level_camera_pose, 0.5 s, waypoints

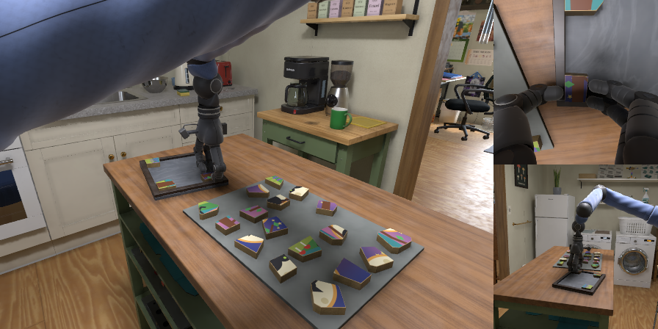R -103 376 800, -1 100 3, -43 -3 90, 39, tips 0 -32 158, 15 30 161, -15 30 161. Base. Camera 403, 0 39 92, 100 0 0
R474594450499600503457497590039t500500500i500500500m500500500 B500500500

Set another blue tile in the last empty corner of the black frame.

R476589447499600503455497589051t500494502i500506501m500506501
